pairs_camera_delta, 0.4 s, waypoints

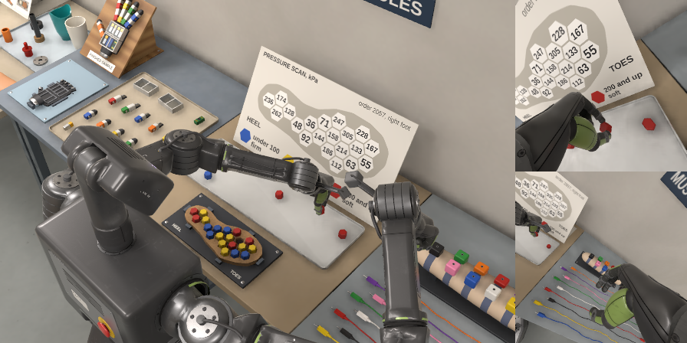R 271 154 1255, -11 77 63, 71 -38 59, 38, tips 15 21 124, 24 73 125, 6 73 125, -10 40 66, -21 39 59. L 172 94 1738, 1 72 69, -46 62 -64, 7, tips 15 -30 125, 15 -61 126, 7 -44 68, -10 -41 61, -22 -40 55. Base. Camera 1373, -4 -70 -71

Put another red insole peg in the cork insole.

R: position x=+0 y=+0 z=+0 grip=-1 thumb thumb_x=+0 thumb_y=+0 thumb_z=+0 index index_x=+0 index_y=+1 index_z=+0 middle middle_x=+0 middle_y=+0 middle_z=+0 ring ring_x=+0 ring_y=+0 ring_z=+0 little little_x=+0 little_y=+0 little_z=+0 | L: position x=+33 y=+1 z=+17 rotation rx=+1.8 ry=-0.4 rz=-2.5 grip=-7 thumb thumb_x=+0 thumb_y=-6 thumb_z=-1 index index_x=+1 index_y=+5 index_z=-1 middle middle_x=+0 middle_y=+0 middle_z=+1 ring ring_x=+0 ring_y=+0 ring_z=+0 little little_x=+0 little_y=+0 little_z=+0 | base forward=+0 left=+0 turn_left=+0.0
